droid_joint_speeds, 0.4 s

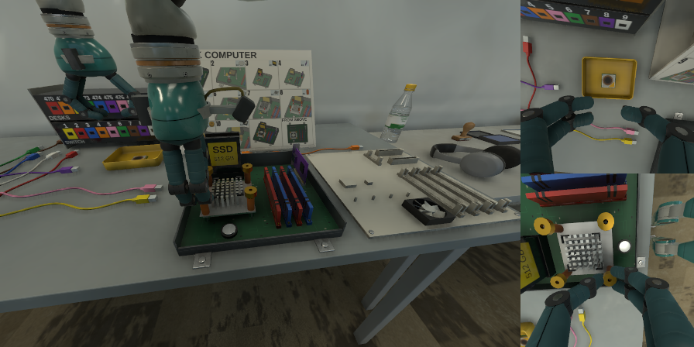R joints 94 26 -79 93 83 -84 -92, 413 47 73, 1 0 -100, -100 2 -1, 8, tips 0 -12 145, 12 13 146, -12 13 147. L joints 91 46 -70 52 -94 84 -62, 647 264 125, 9 1 -100, 6 -100 -1, 33, tips 0 26 130, 12 -24 131, -12 -25 131. Torso joints 467. Base. Head -8 33. Camera 196 -12 236, 83 -12 -54, -14 -99 0

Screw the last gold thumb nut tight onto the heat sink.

[-0.05, -0.01, 0.06, 0.01, -0.05, -0.06, 2.01, 1.00, 0.000, 0.000, 0.000, 0.000, 0.000, 0.000, 0.000, 0.000, 0.000, 0.00, 0.00, 0.00, 0.00, 0.00, 0.00, 0.00, 0.74, 0.000, 0.000, 0.000, 0.000, 0.000, 0.000, 0.000, 0.000, 0.000, 0.000, 0.000, 0.000, 0.000, 0.00, 0.00]
